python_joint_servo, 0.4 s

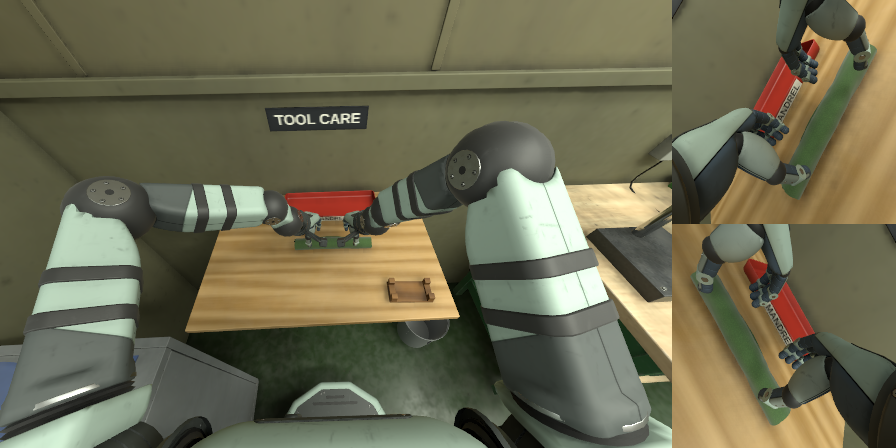R joints 126 -6 16 100 6 11 -7, 563 -61 57, 1 0 -100, 95 30 1, 50, tips 13 9 104, 17 70 105, 3 73 105, -10 73 102. L joints 108 20 55 97 40 18 -33, 563 57 58, 1 0 -100, -95 31 -1, 52, tips 13 -7 104, 18 -71 105, 3 -72 105, -11 -72 102. Torso joints 797. Base. Camera 133 -2 626, 64 -2 -77, -3 -100 0
right.servo_j([2.207, -0.110, 0.279, 1.741, 0.102, 0.191, -0.124])
right.gripper.move(0.050)
right.move_thumb(0.013, 0.009, 0.104)
right.move_index(0.017, 0.070, 0.105)
right.move_middle(0.003, 0.073, 0.105)
right.move_ring(-0.010, 0.073, 0.102)
left.servo_j([1.890, 0.345, 0.958, 1.693, 0.690, 0.319, -0.583])
left.gripper.move(0.052)
left.move_thumb(0.013, -0.007, 0.104)
left.move_index(0.018, -0.071, 0.105)
left.move_middle(0.003, -0.072, 0.105)
left.move_ring(-0.011, -0.072, 0.102)
torso.move(0.797)
base.move(0.000, 0.000, 0.000)

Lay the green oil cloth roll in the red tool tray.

right.servo_j([2.202, -0.110, 0.277, 1.735, 0.099, 0.187, -0.128])
right.gripper.move(0.051)
right.move_thumb(0.012, 0.009, 0.104)
right.move_middle(0.003, 0.070, 0.105)
right.move_ring(-0.010, 0.071, 0.102)
left.servo_j([1.886, 0.340, 0.959, 1.688, 0.693, 0.321, -0.575])
left.gripper.move(0.051)
left.move_thumb(0.013, -0.009, 0.104)
left.move_index(0.018, -0.070, 0.105)
left.move_middle(0.003, -0.071, 0.105)
left.move_ring(-0.011, -0.070, 0.102)
